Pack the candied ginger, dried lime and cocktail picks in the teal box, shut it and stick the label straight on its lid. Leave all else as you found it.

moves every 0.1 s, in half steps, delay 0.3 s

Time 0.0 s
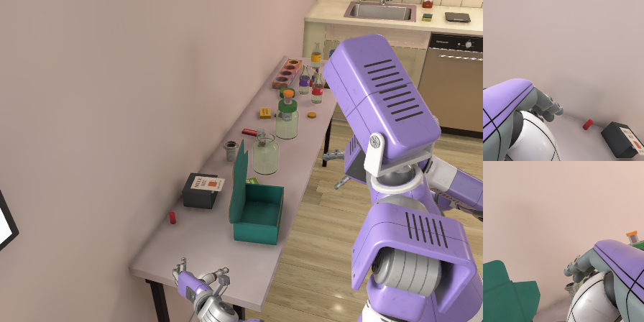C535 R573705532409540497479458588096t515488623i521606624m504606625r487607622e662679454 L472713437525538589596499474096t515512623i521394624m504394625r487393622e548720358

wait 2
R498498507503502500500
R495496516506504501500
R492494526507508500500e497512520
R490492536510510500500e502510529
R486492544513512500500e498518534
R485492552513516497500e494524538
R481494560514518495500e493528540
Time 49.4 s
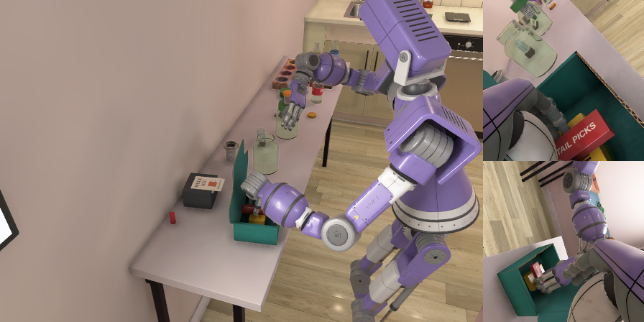C535 R540685586450587496508500400094t515492624i521601625m504601626r488602622e621672634 L511742528487599506481503402034t515476624i521427626m504427626r487428623e566703458

hold
Lr500501500
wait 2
R480510493500486500500t500503501i500499501m500501500r500497500 L500472500
R455518484500472500500t500508502i500497501m500499500r500494500 L500444500501502502500m500501500
R439524479498464501500t500503500i500498500r500499500 L500426493502508506500
R435528477500464500500t500503499i500497499m500496499r500495500 L501424482506516511500i500501500
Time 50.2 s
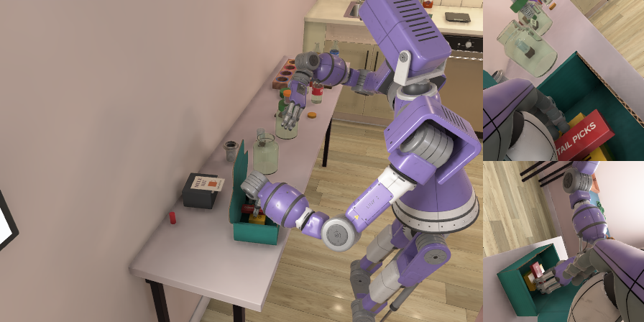C535 R540685586450587496508500400094t515492624i521601625m504601626r488602622e621672634 L511742528487599506481503402041t515481624i521425626m504425626r487425622e566703458

R436528479501464502500i500498499 L504428459507522515500
R436528479501464502500t499504500i500497500m500495500 L506436440509528518500
R434526480501464502500t499506500i500495500m500494500r500496500 L501436423509530518500e504482444
R434528480500464500500t500506500i500495500r500495500 L495434415511530517500
R439528484500464500500t500505500i500496500m500495500 L487434411509530515500
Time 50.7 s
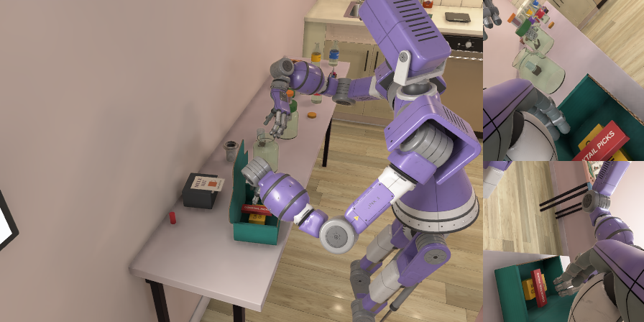C535 R524692580454586480539500408084t515498624i521597625m504597625r488594622e601678625 L511723523479597511469505405040t515481624i521426626m504426626r487425622e563700452

R446530486502464499500t500506500i500494500m500493500r500494500 L480436412507532515500
R459530489503466500500t500511500i500489500m500488500r500490500e437466455 L471440416507534515500
R471532492503468500500t500512500i500488500m500488500r500488500e449464463 L462444421505534514500
R483522498500480500500t500510500i500488500m500489500r500490500e471476479 L455456431504536512500e461442479
R493508500t500502500i500499500m500499500r500496500 L449468443503536510500e455432484
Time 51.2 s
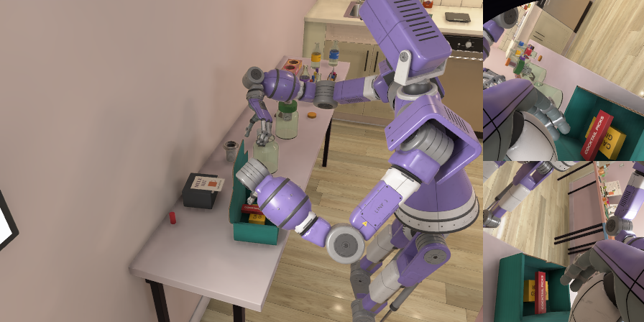C535 R509699575463586466567499426066t515507624i521588625m504588625r488587622e579674611 L508706502470592526443505418040t515481624i521426626m504426626r487425622e563693438

Ri500499500m500499500r500498500 L447484457503538508500e453430498
Ri500499500r500499500 L449500473502536506500e452438517
Rt500504500i500495500m500497500 L459522489502538506500e456450531
Rt500502500i500498500m500498500 L466536498499536506500e461460541
Rt500503500i500499500m500499500 L481526502500522503500e475474530
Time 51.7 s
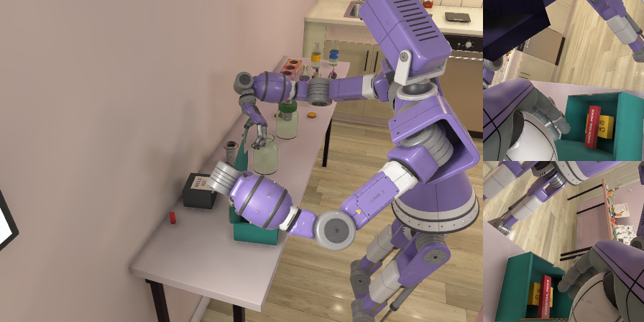C535 R506703574468587462576499435047t515516624i521578626m504578625r488576622e572669606 L496698487473587540420502441040t515481624i521426626m504426626r487425622e553678434

Rt500507499i500496499m500498500 L493512500498508501500
Rt500502500i500498500m499500500
Rt500499500i500501500m500499500
R499504498i500502500 L501504502
R496520488 L502522509
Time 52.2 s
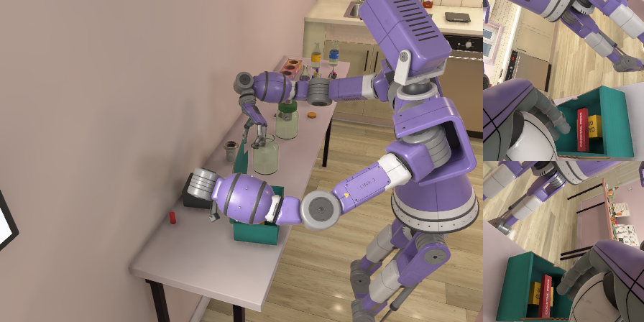C535 R506703574467587462575500434040t515520624i521574625m504575625r488575622e572669606 L490703487479586546409501458040t515481624i521426626m504426626r487425622e545669441

R493540478500498500500t500502500i500497500m500498500r500497500 L501540514500498500500t500498501i500503500m500503500r500503500
R489546476t500504500i500498500m500499500 L497548520t500497500m500502500
R486542478t501510499i500496500m500498500r500494500 L495540519t501491499i500506499m500504499r500507500
R487536483t500503500i500497500m500496500 L493536518t500496500i500504500m500505500r500504500
R489532486t500503500i500496500m500495500r500496500 L494530515t500497500i500502500m500502500r500503500
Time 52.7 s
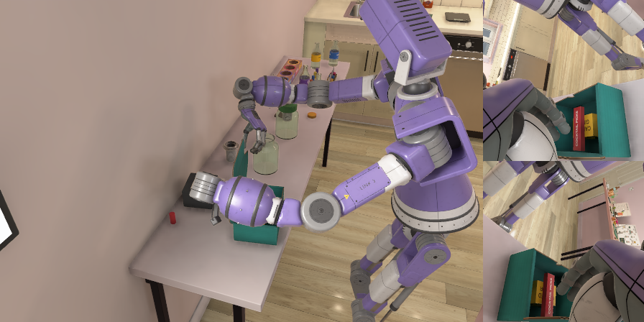C535 R506707572468587462576499435039t515519624i521574625m504574625r488575622e572670605 L491707488479587545409500458039t515480624i521427626m504426626r487426622e546671441

R494518492m500496500 L496518511t500491498i500506499m500503499r500501500
R498506497t500506499i500497500m500499500 Lt501481495i500511497m501506498
Rt499500500i500499500m500499500 Lt502482495i500511497
Rt500504500i500498500m500498500r500496500 Lt501489497m500505499r500503499
Rt500499501r500498500 Lt500496499i500502500r500503499
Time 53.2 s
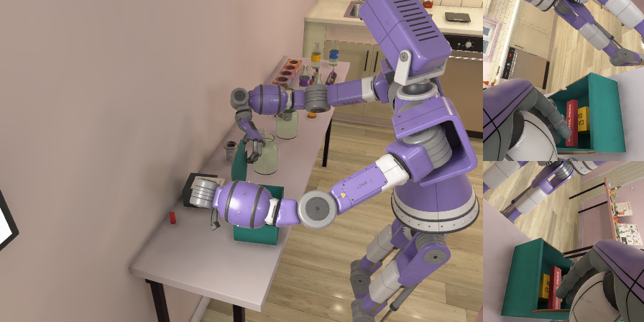C535 R503715568468587462576499435027t515526624i521568625m504568625r488568622e569672599 L489715493479587545410500457021t515470623i521435625m504432625r487432622e545673446

Rt500501500m500499500r500497500 Lt500495499
Rt501509498i500494499m500497500 Lt500493498i500501500m500502500
Rt500501500i500499500m499500500 Lt500492497i500503500m500504500r501502500
Rt500507498i500496499m500498499 Lt500495498i500502500
Rt501513496i500494498m500496499r500496500
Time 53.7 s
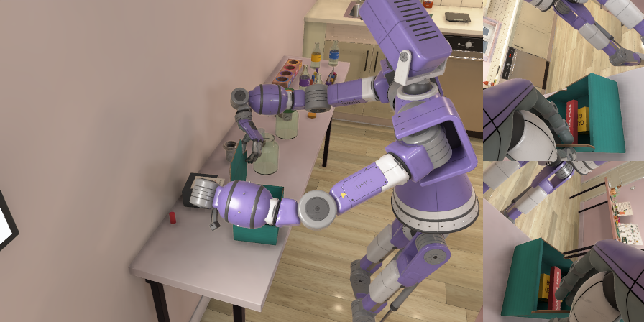C535 R503715568468587462576500435022t515529624i521566625m504567625r488565622e569672599 L489715493479587545410500457006t516461622i521443623m504437624r487431621e545673446

R503500500t502518493i500490497m500494498 L503502500t500490496i500504499m500505498r500503499
R506500498t501515495r500496499 L509502498t501489496
R510500497m500497499r500495498 L514502499t501488496i500504499m501506498
R513500497i499496499m500497499r500495498 L519500498r500501500
R516500495t501511496 L521500501i499505498
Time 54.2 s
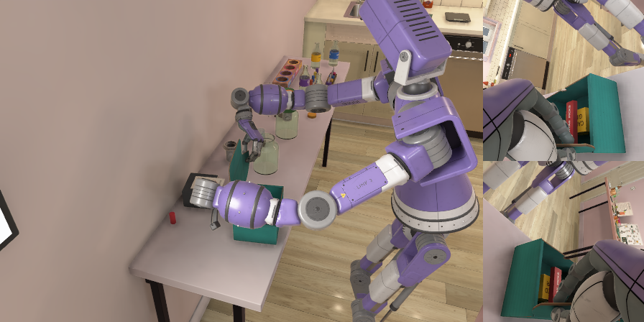C535 R503715568468587462576500435002t517541621i521556623m504561624r488564623e569672599 L490715493479587545409500457003t516460621i521445623m504438624r488432621e545673446

R517500492m500496500 L522500503t501488495i499506498m500506498
Rt501512496i500495499r501496499 L515500503r500502500
R504500495500500500500
Rt500513495i500494498m501496499 Li500507498r500502500
Ri500493497 Lt500488495r500502500
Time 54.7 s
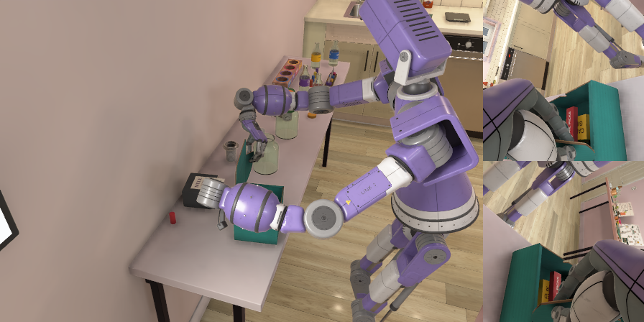C535 R506715567468587462576500435001t517542621i520555623m504560624r487563622e573675602 L494715492479587545410500457001t517459621i520445623m505440624r488433621e548676441

R500500497500502500500t500514494m500495498 L502500503500496500500
R507500492500516500500m500496498 L509500505500484500500t500487495m500505499r500502500
R513500487500530500500 L516500508500470500500
R518500484498538501500 L520500513500462500500
R517500482498540501500r500498500 L520500513503460500500
